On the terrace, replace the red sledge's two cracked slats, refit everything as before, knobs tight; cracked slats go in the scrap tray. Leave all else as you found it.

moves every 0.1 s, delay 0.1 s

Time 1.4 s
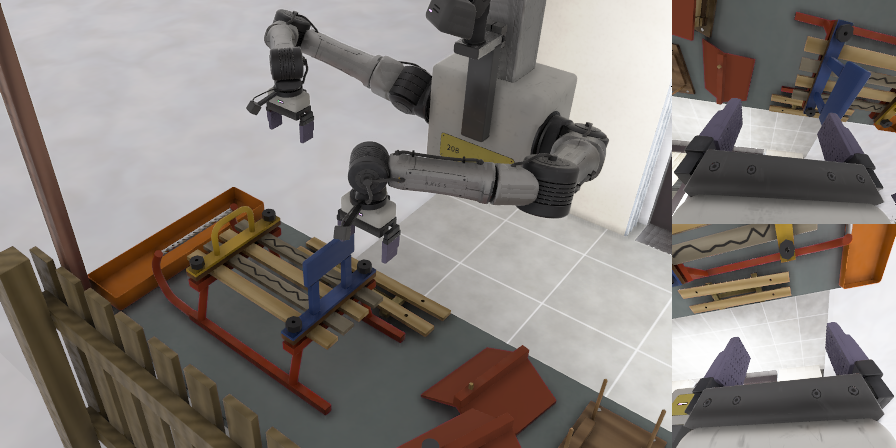C538 R470719622500600500425500566094e468688702 L512717508500600500425500566094e593682507

hold
B500502505
B500507517
B500514534
B500521550
B501527561
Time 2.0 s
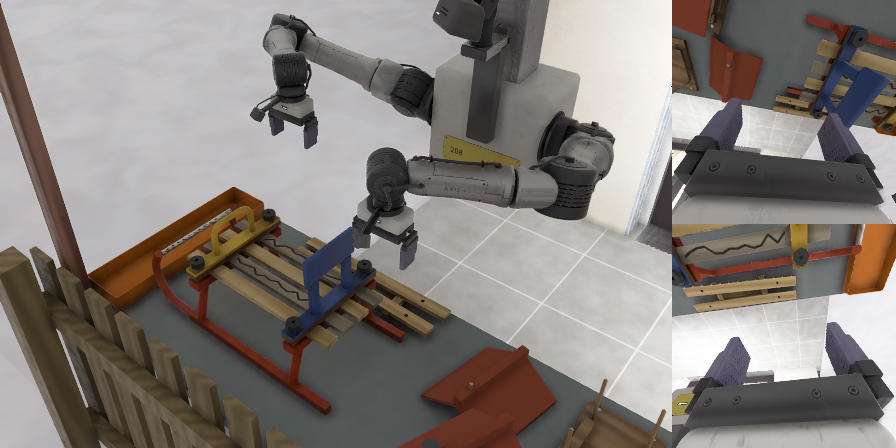C538 R474719611500600500421500561094e466688694 L523717501500600500421500561094e601682505

B503530568
B504530570
B505528567
B506524559
B506519547
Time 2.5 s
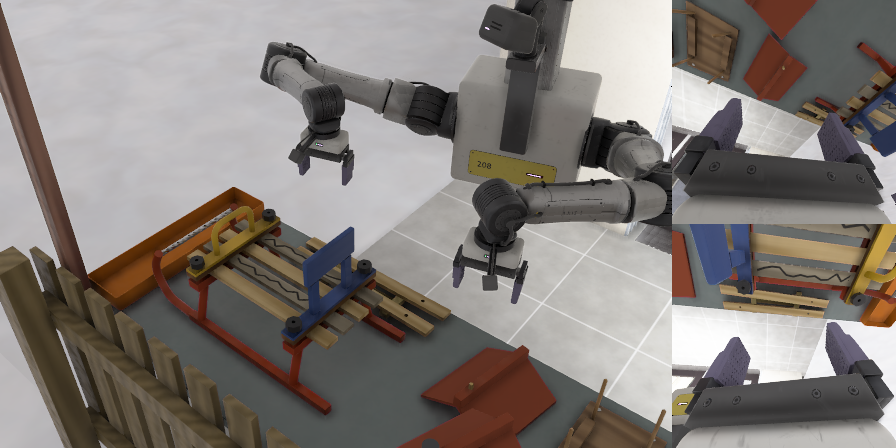C538 R494719570500600500408500540094e466687650 L568717475500600500408500540094e642682499

B504512531
B502505514
hold
hold
hold
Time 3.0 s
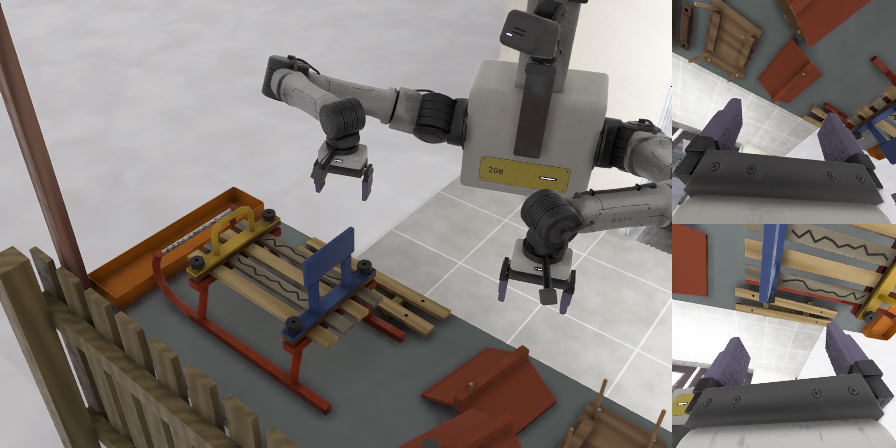C538 R501719558500600500406500533094e468687631 L582717469500600500406500533094e658682498

hold
hold
hold
hold
R499500496500504500460
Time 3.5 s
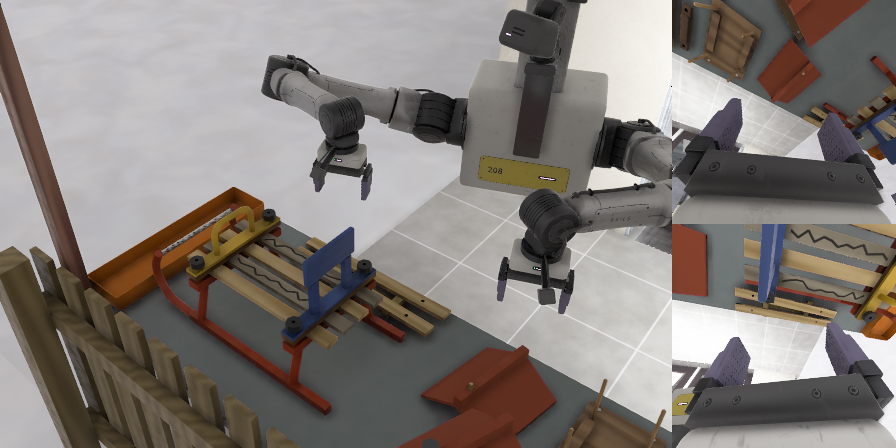C538 R501719558500600500406500533094e468688632 L582717469500600500406500533094e658682498

R498500490499510500460
R496500480499518501460
R494500472498526501500
R491501465498532502460e507481475
R489501462498535502466
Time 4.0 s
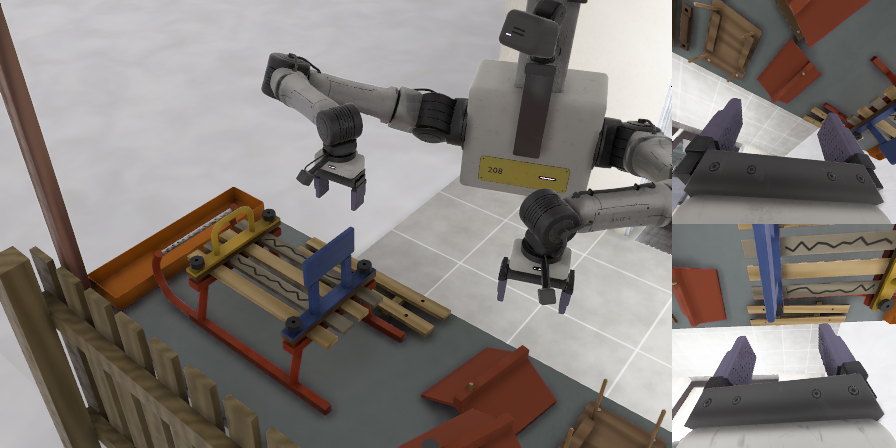C538 R498719549499600498420500560073e469684626 L582717469500600500406500533094e658682498

R487501460497537502500e507489469
R486503460497537503500e506495467
R484504460498537503500e509491466
R483504460498537503500
R481505460499537504500
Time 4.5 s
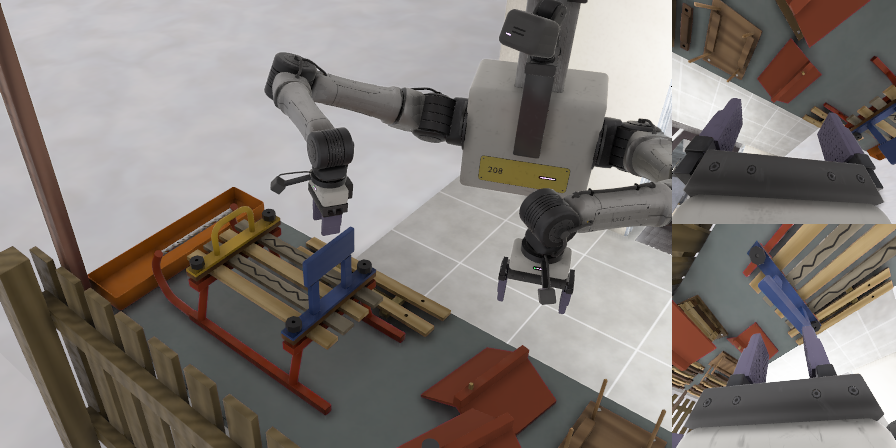C538 R491721528493600498475500597044e473677610 L583717469500600500406500533094e658682498

R480508461500537504500e512501462
R480511463500537504500e512505462
R480514467500537503500
R480516472501537504500
R481519477501537504500
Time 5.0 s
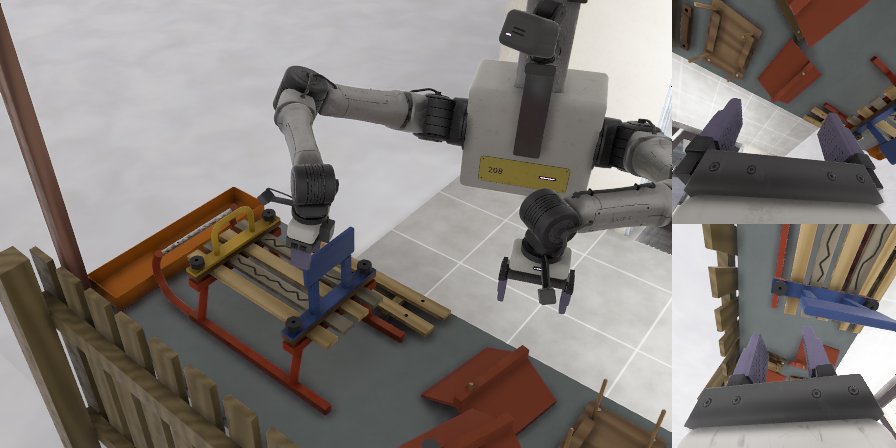C538 R480726510488599506541500591044e479677590 L583717469500600500406500533094e658682498

R484522483502537503500
R487523490502537503500e506518478
R491525496503536503500
R494528502503536502500
R496532505503537502500
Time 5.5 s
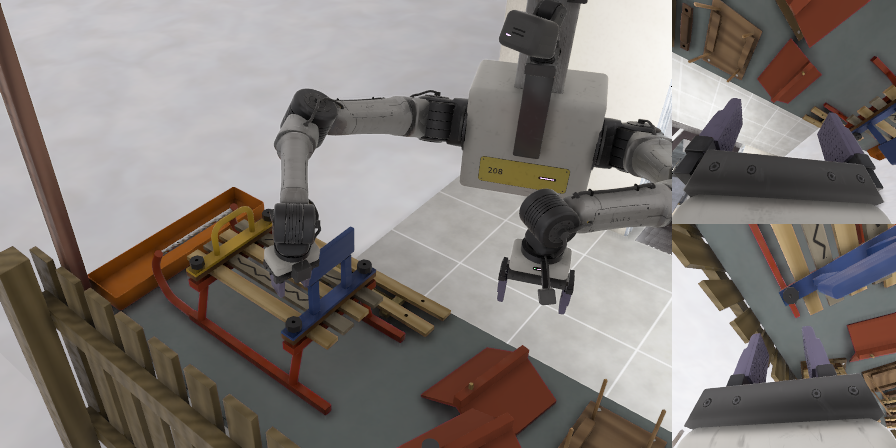C538 R473738504491598519589500546044e483684577 L582717469500600500406500533094e658683498

R497537507503537501500
R498541508503536501500
R498541509503534500500e492527500
R499535508502529500500
R499528506501522500500
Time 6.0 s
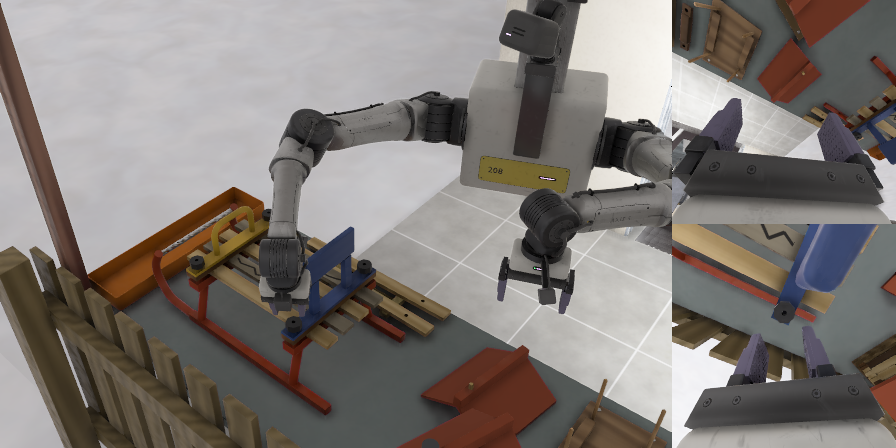C538 R472758507505596526599500483044e482695574 L582717469500600500406500533094e658682498

R499516502501512500500
R499507501500505500500
hold
R500500500500500500500
hold
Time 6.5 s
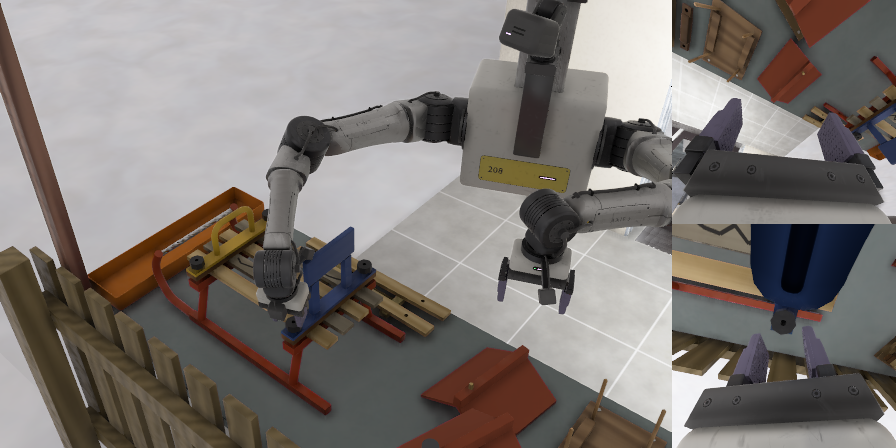C538 R471764509509596526594500467044e480700575 L582717469500600500406500533094e658682498

hold
R500500500
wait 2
R500505502
R501511504
R502519506
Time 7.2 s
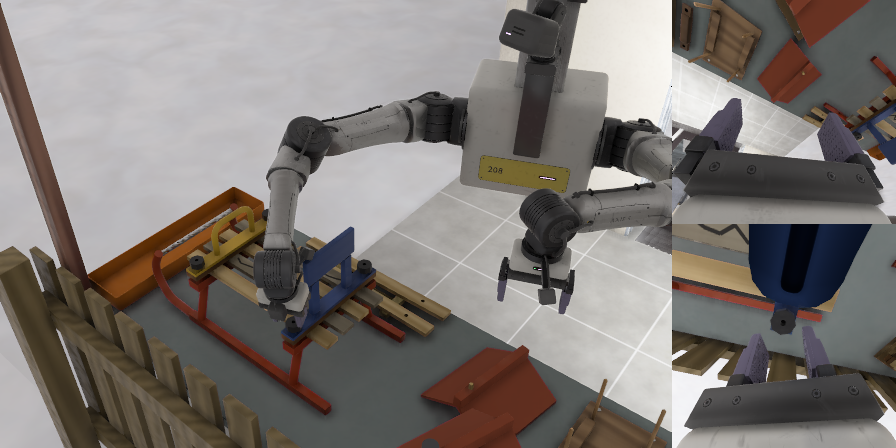C538 R471765509509596526595500467044e480700575 L582717469500600500406500533094e658682498

R503523507
R502521506
R501514504500500500479
R501507502
R500502500
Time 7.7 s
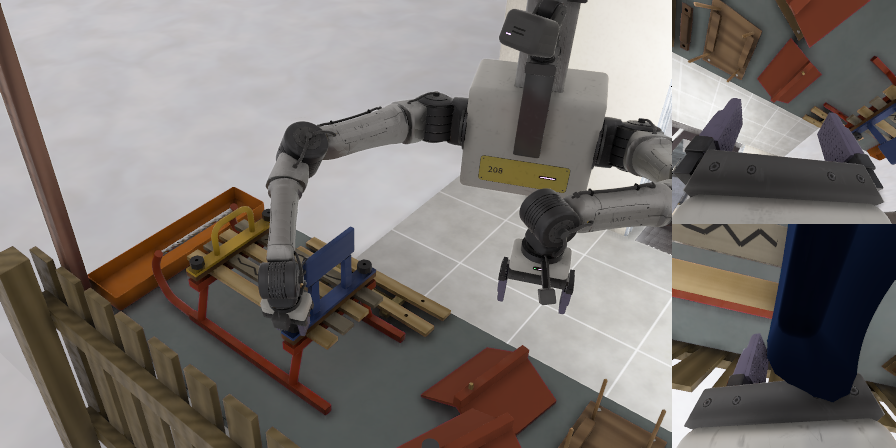C538 R472774512509596526595500467044e479704576 L583717469500600500406500533094e658682498

hold
hold
hold
R500499499500496500500
R500499499500478500500
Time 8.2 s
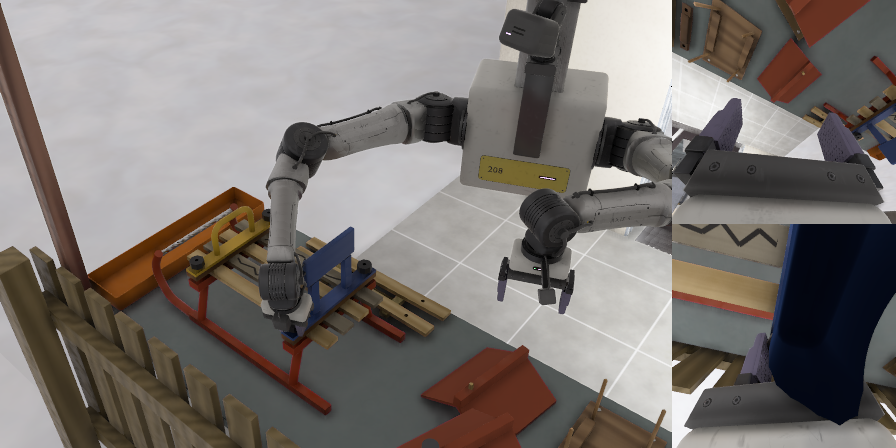C538 R472775512509596526595500467032e479704576 L582717469500600500406500533094e658682498

R501499499500457500500
R501499500500446500500e501492499
R501499500500448500512
R501499500500467500500
R500499499500487500500
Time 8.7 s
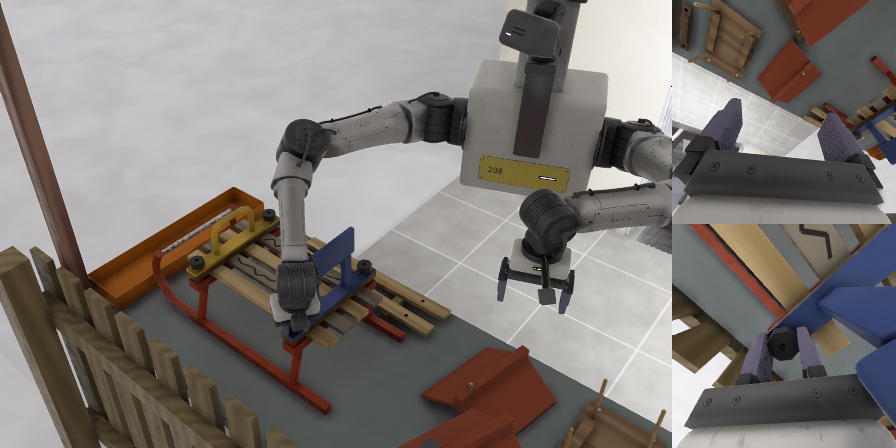C538 R473775512490596526594500535032e479702576 L582717469500600500406500533094e658682498

hold
hold
hold
R501501501500504500500
R500501501500522500500
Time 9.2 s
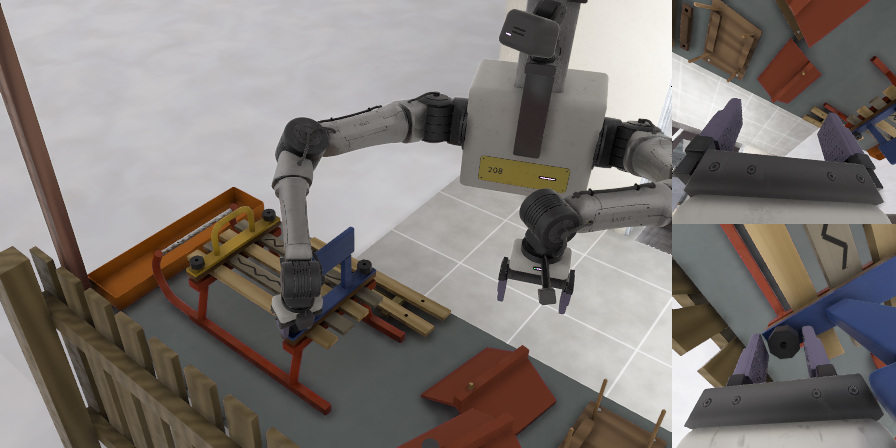C538 R473775511487596524589500546044e479701577 L582717469500600500406500533094e658682498

R499500500500542500500
R499500500500552500500
R499500500500554499500
R499500501500554499500e497501505
R499500501500554500500
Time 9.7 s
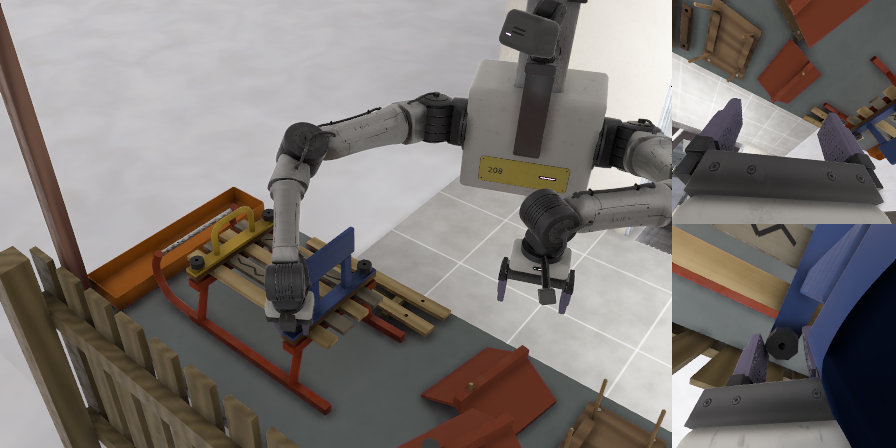C538 R473775512506596527598500478044e479704576 L583717469500600500406500533094e658682498

R499500500500554501500
R499500500500554500500
R500500501500553500500
R500500501500554500500e487503523
R500500501500554500500
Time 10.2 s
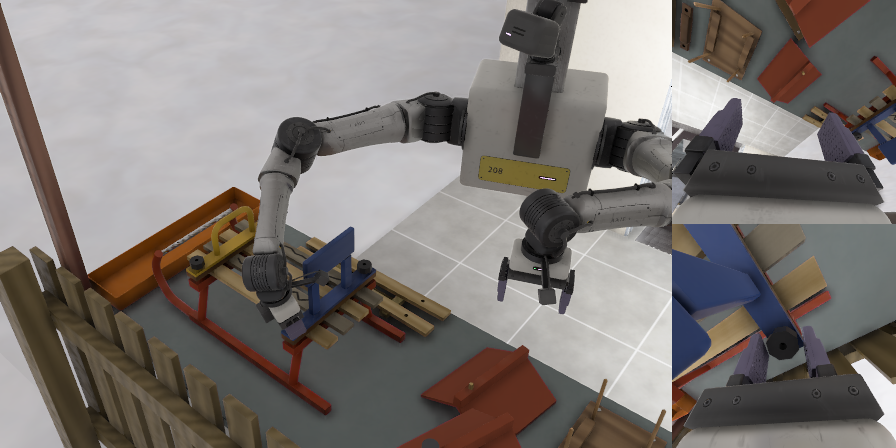C538 R472775512525596510536500407044e475704583 L583717469500600500406500533094e658682498

R500500501500550500479
R500500501500532500500
R500500500500512499500
hold
R500500500500500500500
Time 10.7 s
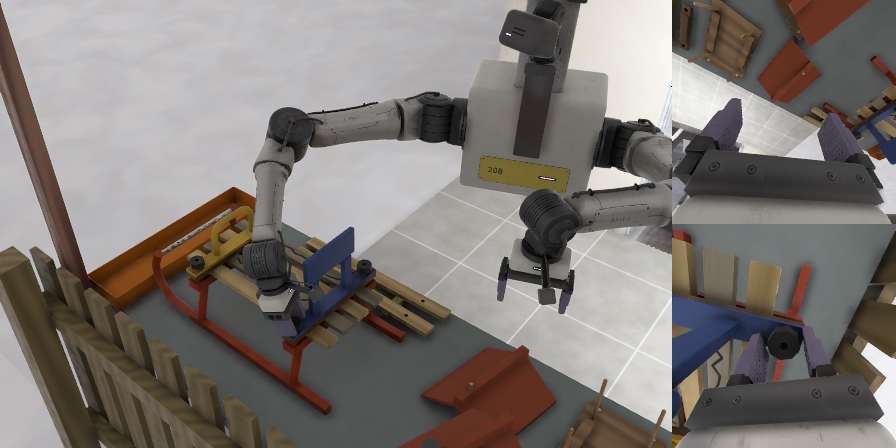C538 R472775512526596492469500405044e471704593 L582717469500600500406500533094e658682498

hold
R500500500
hold
R500500500500496500500
R500500499500478501500
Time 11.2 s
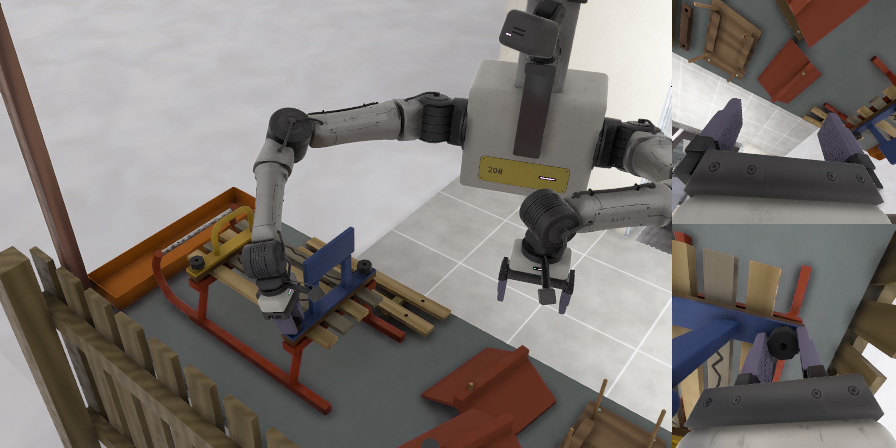C538 R472775512527596492470500405032e471704593 L582717469500600500406500533094e658682498

R500500499500459501500
R500500499500448501500
R500500499500446501500e511503477
R501500499500446500500
R501500499500446500500
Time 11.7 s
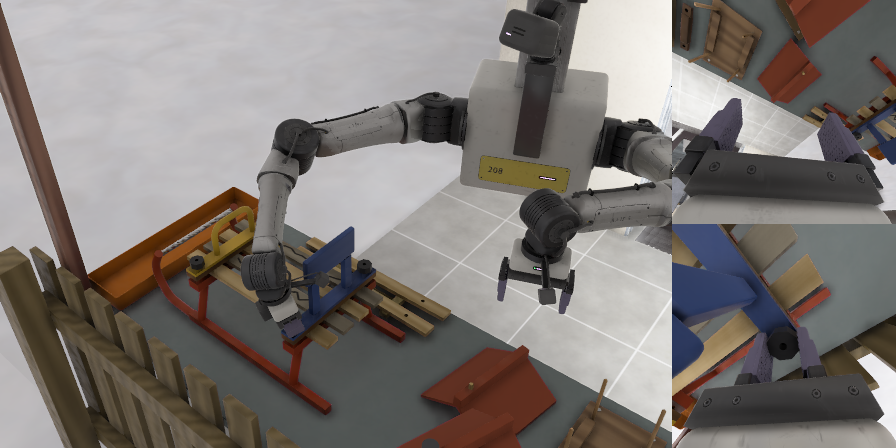C538 R472775512525596513546500411032e474706584 L582717469500600500406500533094e658682498

R501500499499446500500
R501500499499446500500e508494488
R501500499500446500500
R501500500499446500500
R501500500499445500500
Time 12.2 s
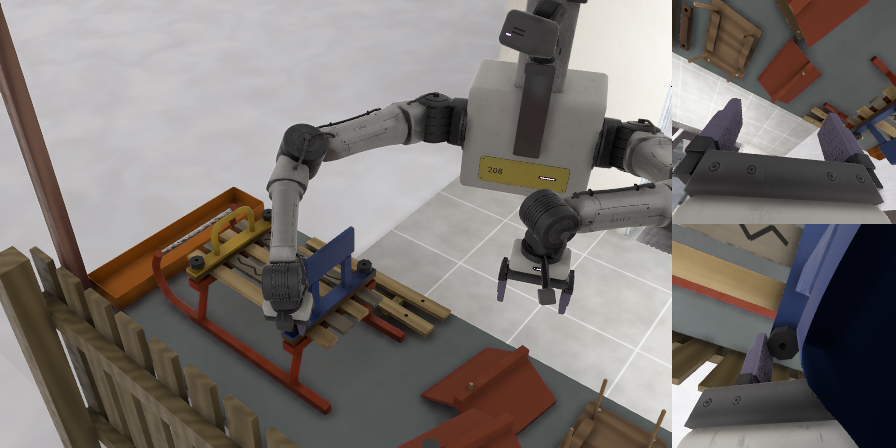C538 R473775512503596528599500489032e479705576 L582717469500600500406500533094e658683498

R501500500500449500500
R501500500500468500500
R500500500500488500500
hold
hold
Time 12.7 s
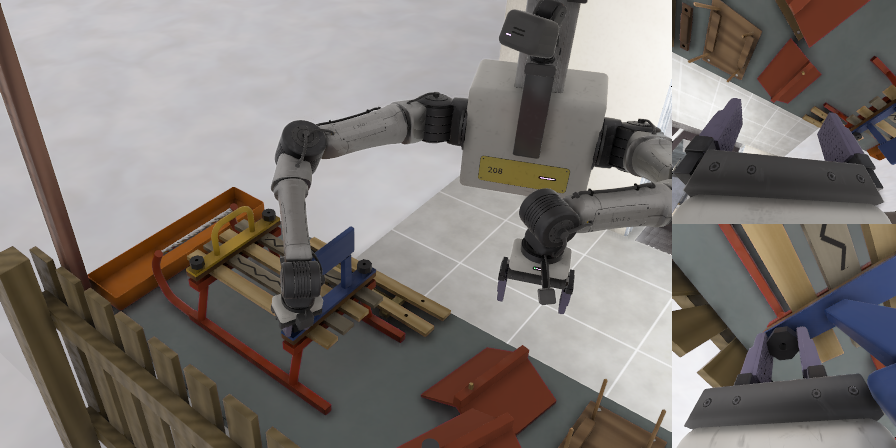C538 R473775512487596525589500546032e478704578 L582717469500600500406500533094e658682498

R500500500500500500512
hold
hold
hold
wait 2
R500500500500504500500
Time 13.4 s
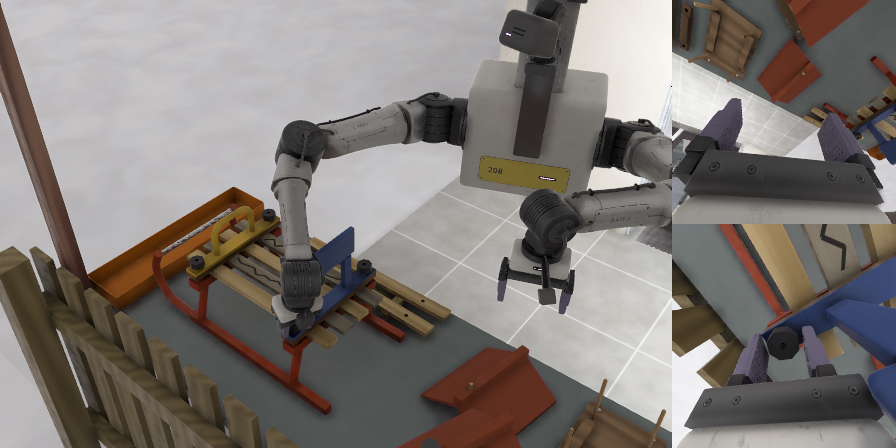C538 R473775512487596525589500546044e478704578 L583717469500600500406500533094e658682498

R500500500500522500500
R499500499500542500500
R499500499500552500500e502504496
R499500500500553500500
R500500500499554500500
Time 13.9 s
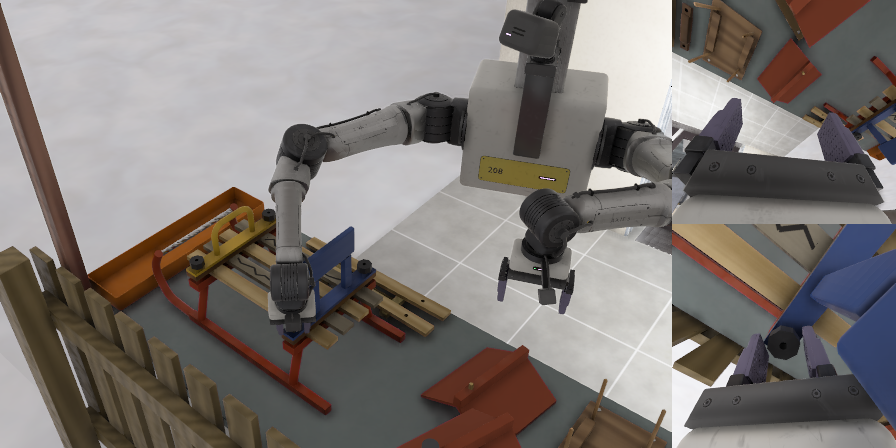C538 R473775512501596528600500497044e479705576 L582717469500600500406500533094e658682498

R499500501500554500500
R499500501500554500500
R499500501500553500500e491497516
R500500501500554500500
R500499500500554500500
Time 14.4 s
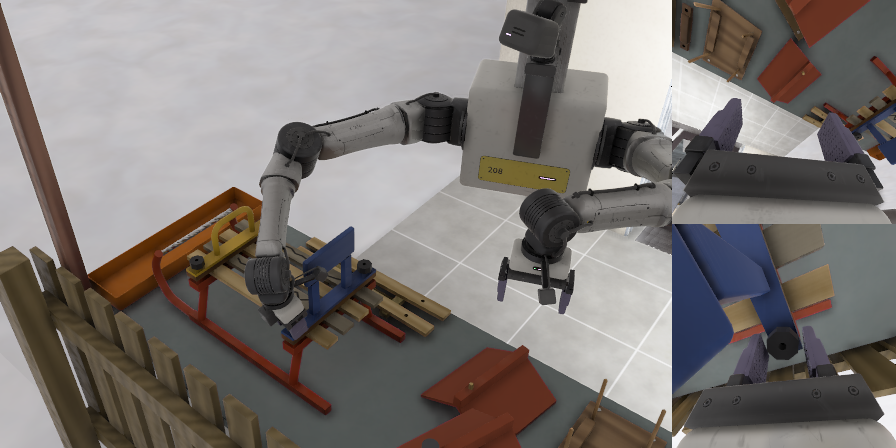C538 R472775512523596515554500416044e475706582 L582717469500600500406500533094e658682498

R500500501500554500500
R500500501500550500479
R500500501500532500500
R500500500500513499500
hold
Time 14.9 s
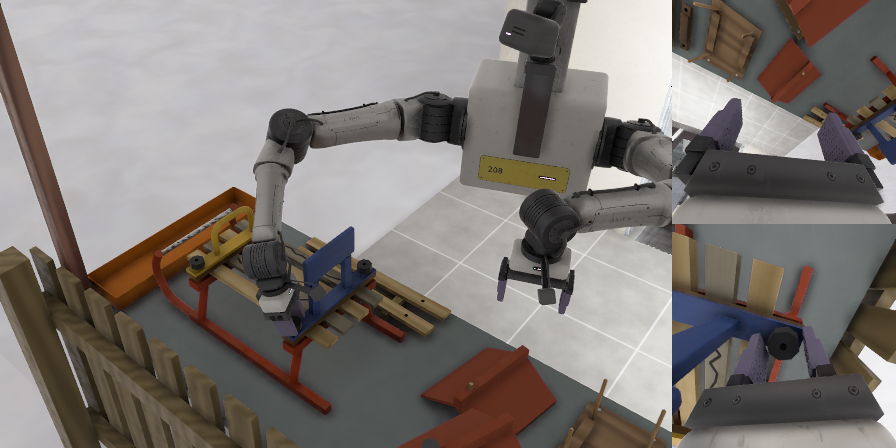C538 R472775512526596492471500404044e471704593 L582717469500600500406500533094e658682498

R500500500500500500500
hold
R500500500500496500500
R500500499500478501500
R500500499500458501500e508503481
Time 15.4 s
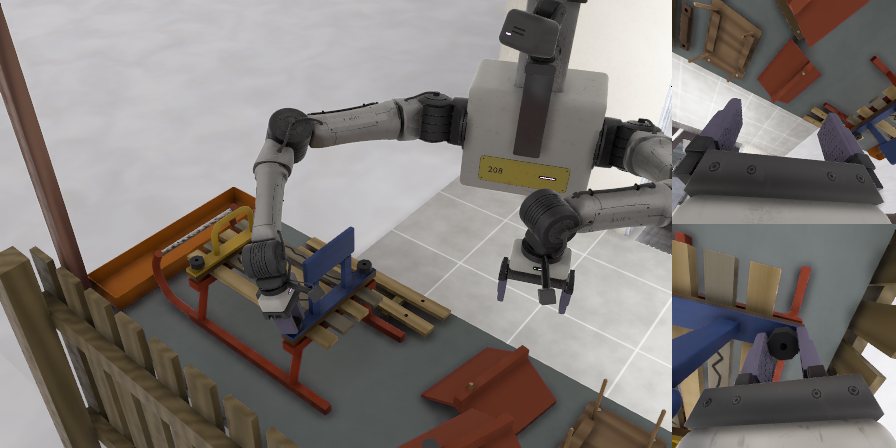C538 R472775512527596492471500404032e471704593 L583717469500600500406500533094e658682498

R500500499500448501500
R500500499500446501500
R500500499500445501500
R500500499500446501500
R500500499500446500500e510498484
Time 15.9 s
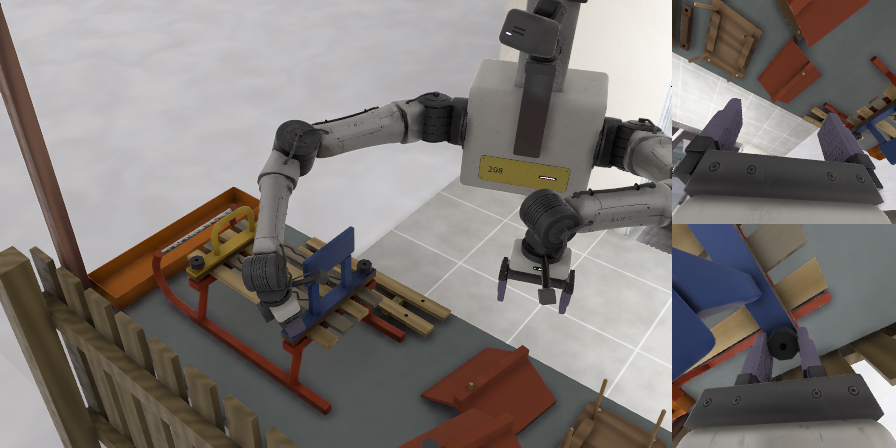C538 R472775512523596515555500416032e475707582 L583717469500600500406500533094e658682498

R501500499499446500500
R501500499499445500500
R501500499499446500500
R501500499499446500500e500494500
R501500499499449500512
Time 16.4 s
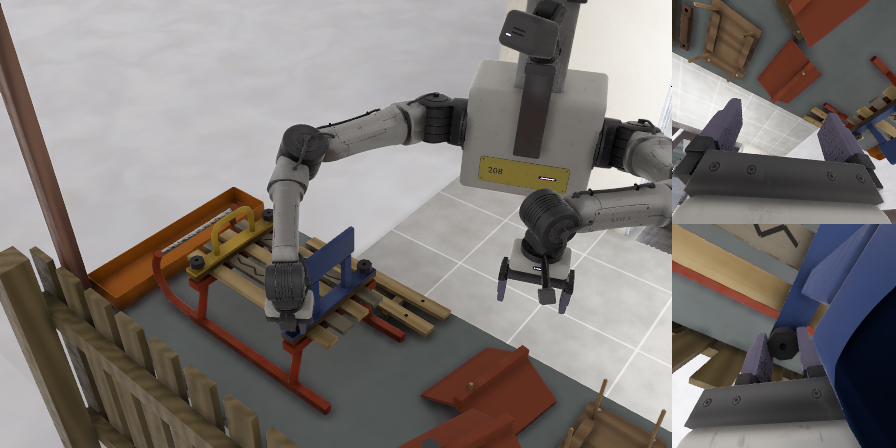C538 R473775512500596528600500499032e478706577 L582717469500600500406500533094e658682498

R501500499500467500500
hold
hold
hold
hold
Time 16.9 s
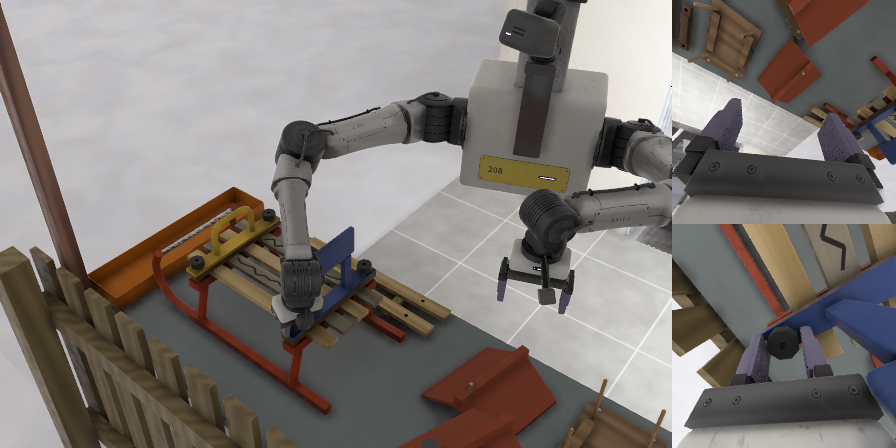C538 R473775512487596525589500546044e478704578 L582717469500600500406500533094e658682498

R499500501500504500500
R499500500499522500500
R499500500499542500500
R499500500500552500500e502502497
R499500500500553500500
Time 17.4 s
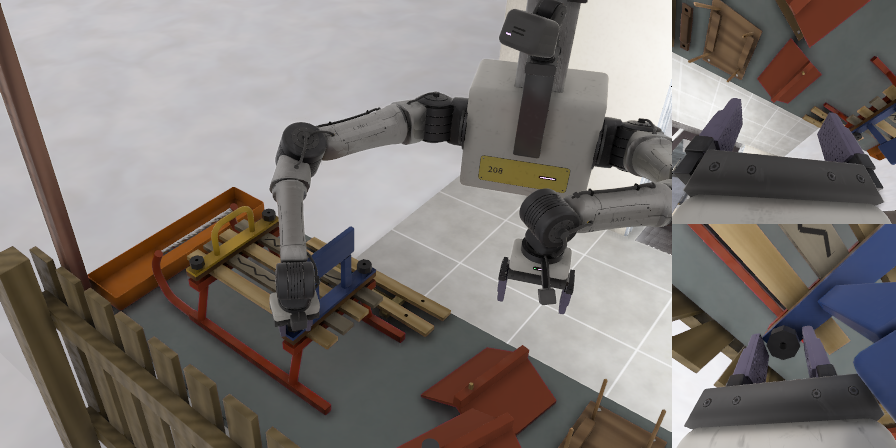C538 R473775512495596527599500517044e478705577 L583717469500600500406500533094e658682498

R500500500500553500500
R500501501500554500500
R499500501500554500500
R499499500500554500500
R499500501500554500500e490496519
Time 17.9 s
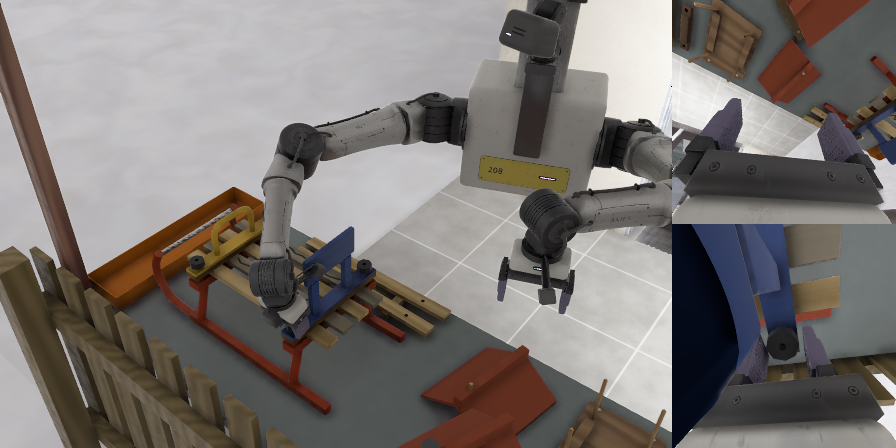C538 R472775512520596519569500428044e476707580 L582717469500600500406500533094e658682498

R500500501500554500500
R500500501500554500500
R500500501500550499500
R500500500500532499500
R500500500500512500500
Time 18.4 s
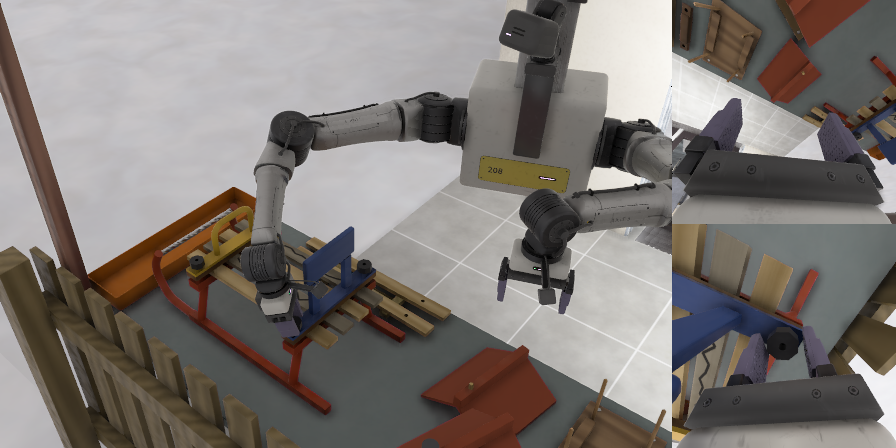C538 R472775512527596495480500402044e471704591 L582717469500600500406500533094e658682498

hold
hold
R500500501500500500479
hold
R500500500
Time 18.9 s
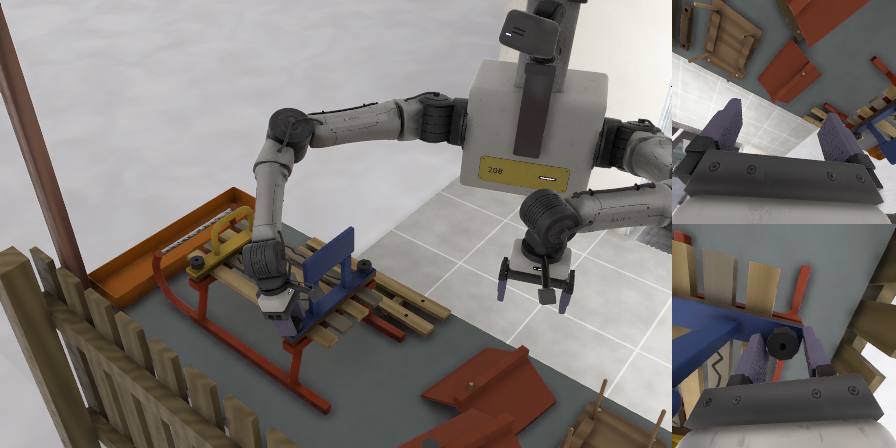C538 R472775512526596491469500405044e471704593 L583717469500600500406500533094e658682498

hold
hold
hold
hold
hold
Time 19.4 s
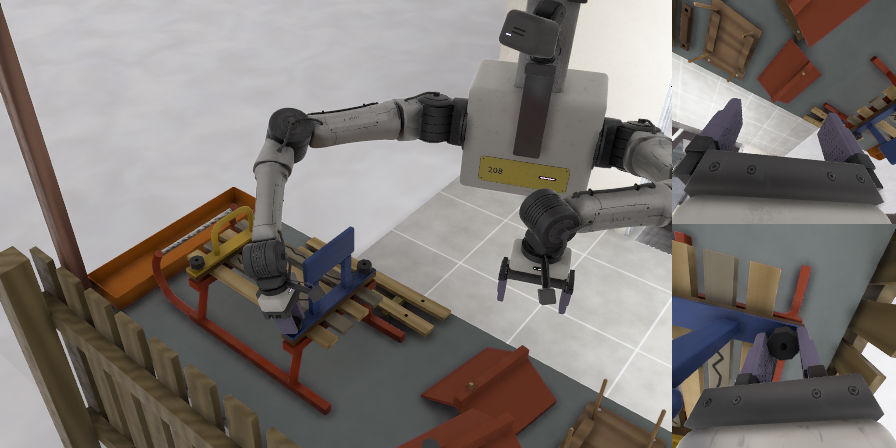C538 R472775512526596492469500405032e471704593 L582717469500600500406500533094e658682498

R500500500500496500500
R500500499500478500500
R500500499500458500500
R500500499500448500500e511502476
R500500499500446500500
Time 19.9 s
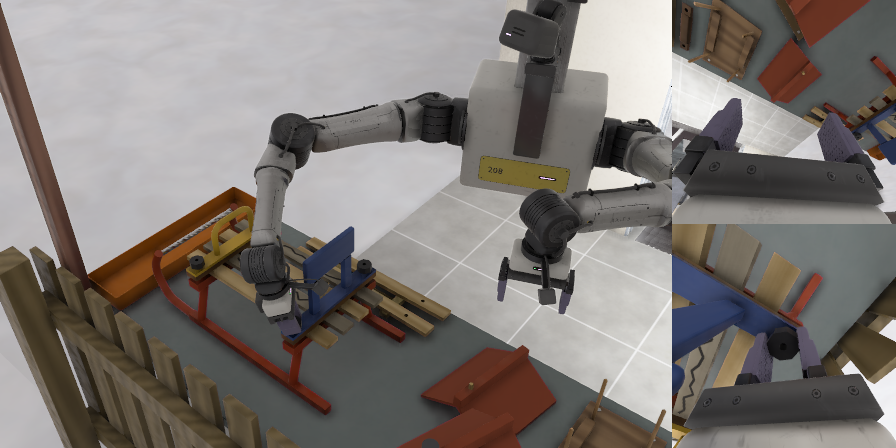C538 R472775512527596503509500400032e472706589 L583717469500600500406500533094e658682498

R500500499500446500500
R501500499500446500500
R501500499500446500500
R501500499500446500500
R501500499500446500500
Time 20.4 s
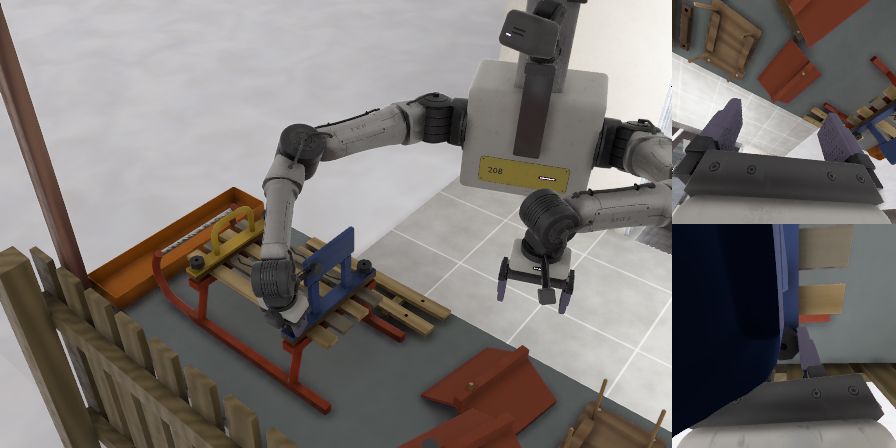C538 R472775512513596524588500452032e477707579 L582717469500600500406500533094e658682498

R501500499500446500500e504492496
R501500499500446500500
R501500499500449500512
R501500499500467500500
hold
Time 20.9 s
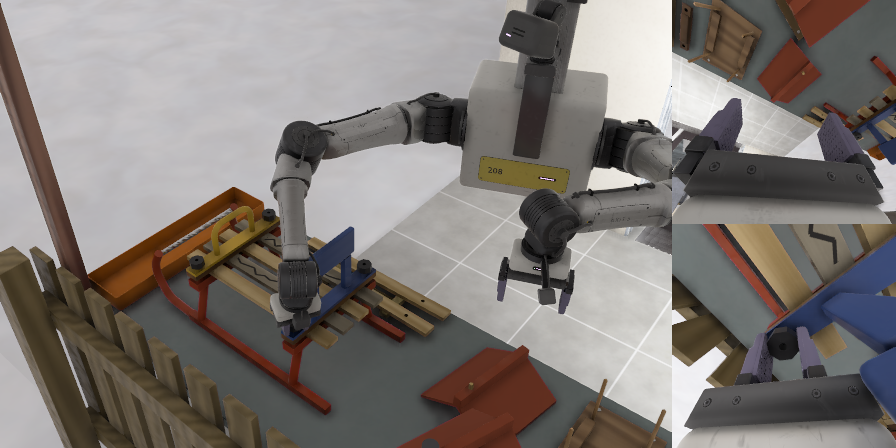C538 R473775512489596525591500542032e478704577 L582717469500600500406500533094e658683499

hold
hold
hold
R500500501500504500500
R499500501500522500500
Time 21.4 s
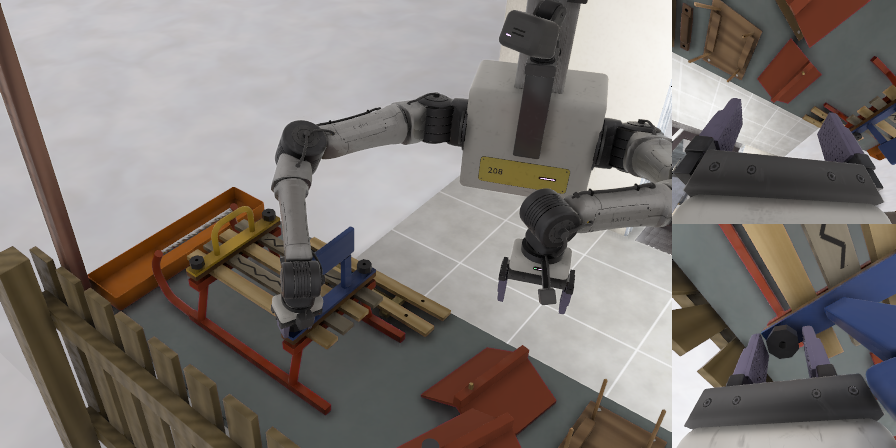C538 R473775512488596525589500545044e478704578 L583717469500600500406500533094e658683499

R499500500500541500500
R499500499500552500500
R499500500500554500500
R499500501500554500500e497500504
R499500501500553500500
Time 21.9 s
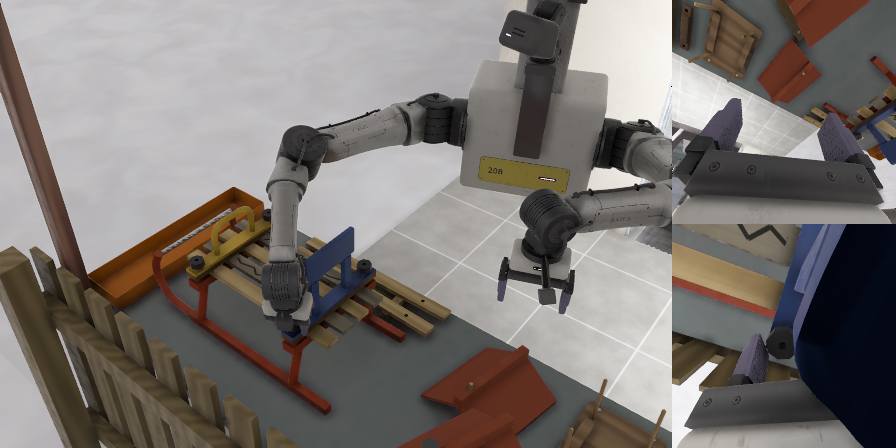C538 R472775512509596526595500468044e478706577 L583717469500600500406500533094e658683499

R499499500500554500500
R500501500500554500500
R500500501500554500500
R500500501500553500500
R500500501500554500500
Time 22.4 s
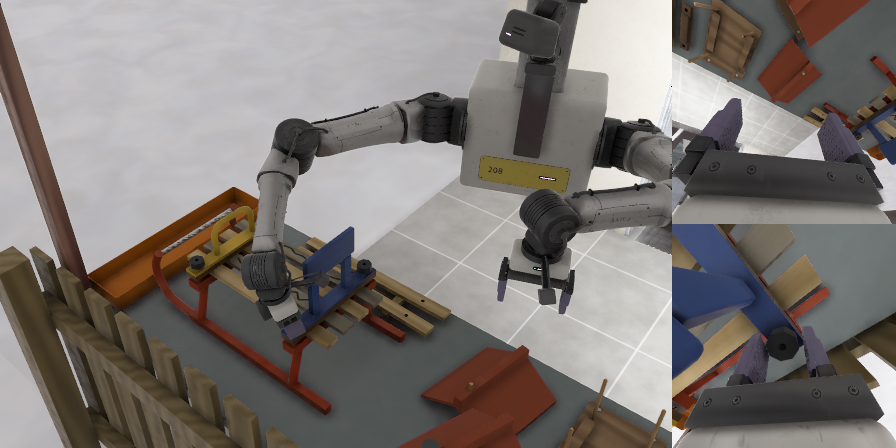C538 R472775512527596507526500404044e474706584 L583717469500600500406500533094e658682498

R500500501500550500479e491493522
R500499501500532500500
R500500500500512500500
hold
hold
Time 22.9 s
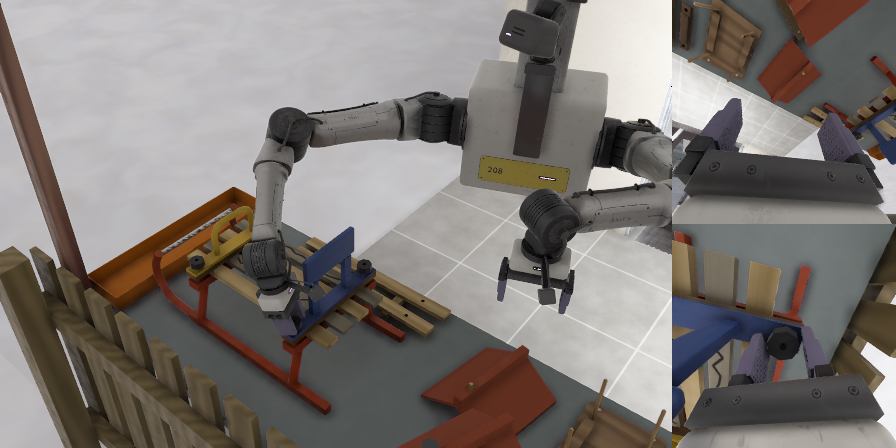C538 R472775512526596491469500405037e471704593 L582717469500600500406500533094e658682498

hold
R500500500500496500500
R500500499500478500500
R500500499500459500500
R500500499500448500500
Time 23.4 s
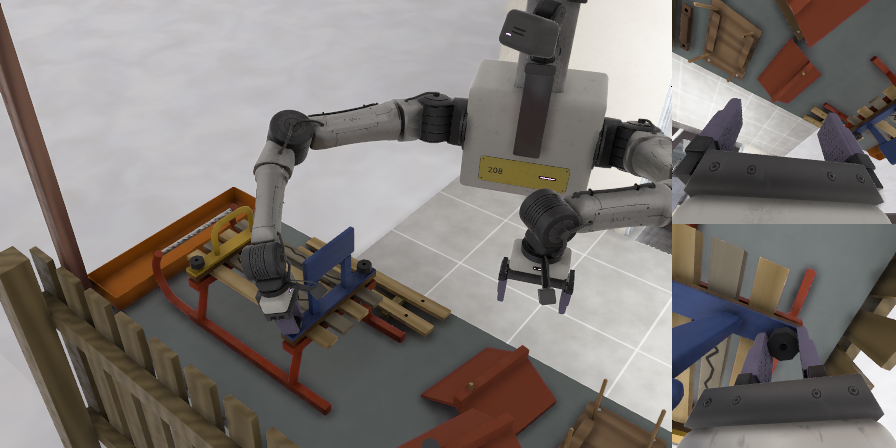C538 R472775512527596497490500401032e471705591 L583717469500600500406500533094e658682498

R500500499500446500500
R500500499500446500500e512500476
R500500499500446500500
R500500499500446500500
R501500499500446500500
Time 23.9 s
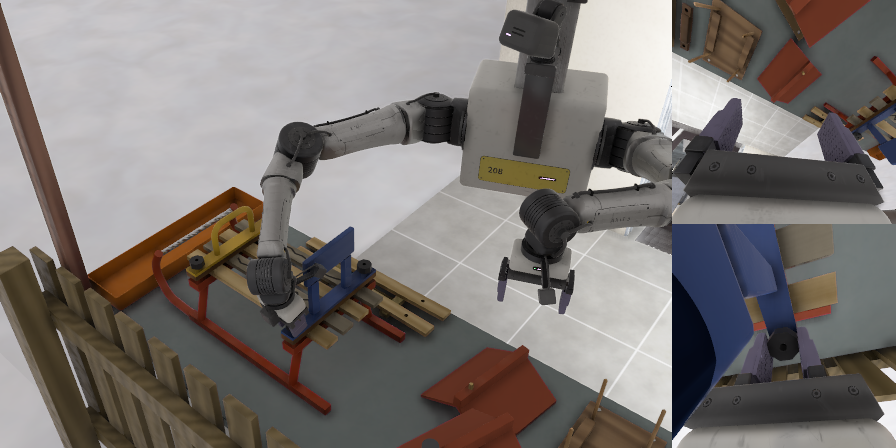C538 R472775512518596521576500436032e476706580 L583717469500600500406500533094e658683498

R501500499500446500500
R501500499500446500500
R501500499500446500500e501494499
R501500499500449500500
R501500499500467500500
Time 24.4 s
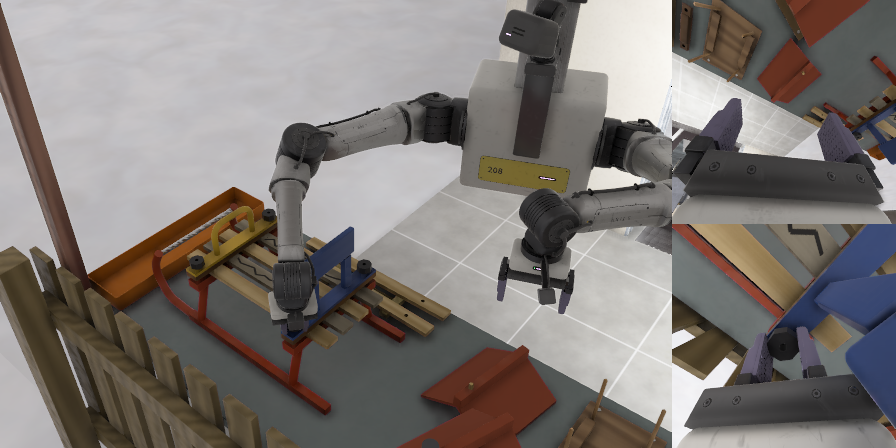C538 R473774512493596527596500527032e478705577 L582717469500600500406500533094e658682498

R501500499500487500500
hold
hold
R501500499500500500512
hold
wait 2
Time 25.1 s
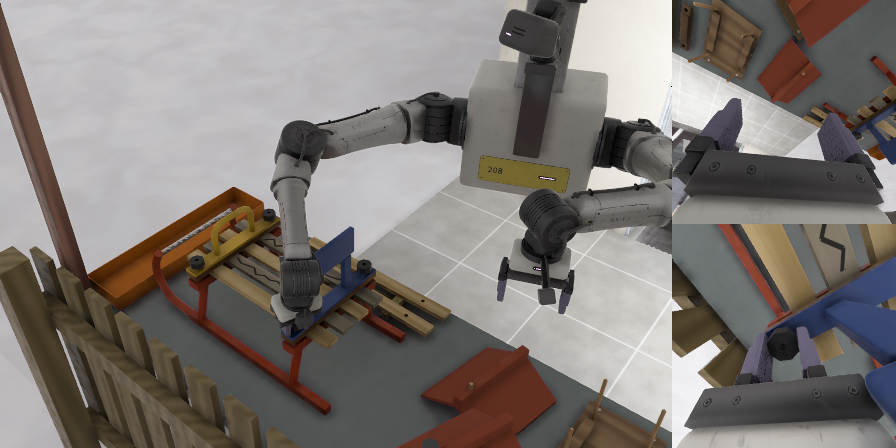C538 R473774512488596525589500545032e478704578 L582717469500600500406500533094e658682498

hold
hold
R500500500500503500500
R500500500500522500500
R499500500500542500500
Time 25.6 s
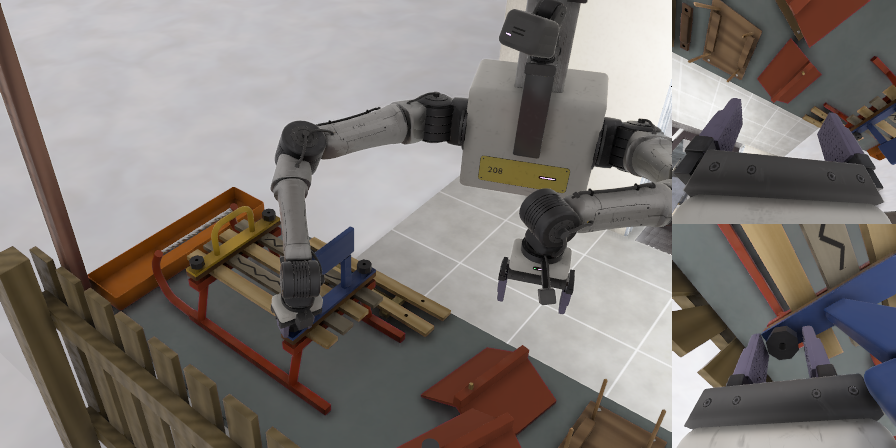C538 R473775512488596525590500544044e478704578 L582717469500600500406500533094e658682498

R498500500500552500500e502502497
R499500500500553500500
R500499500500554500500
R500500501500554500500
R499501501500554500500
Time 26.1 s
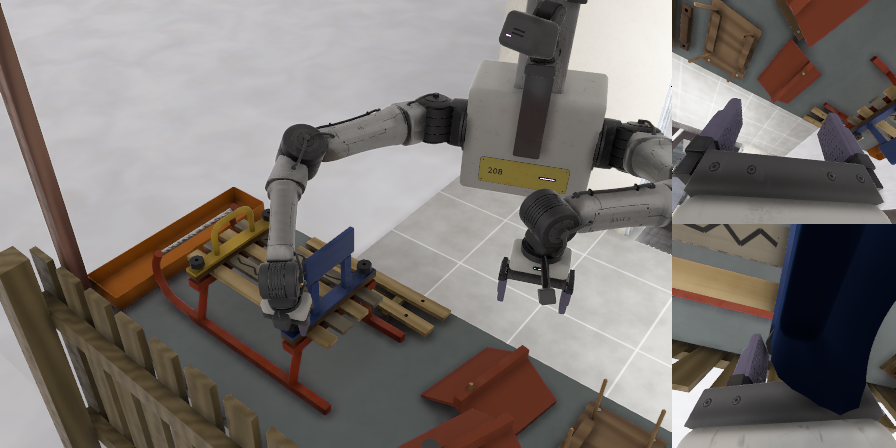C538 R473774512511596525591500460044e478706578 L582717469500600500406500533094e658683499

R499500500500553500500
R499500501500554500500
R500500501500554500500e489495521
R500500501500554500500
R500500500500550500479
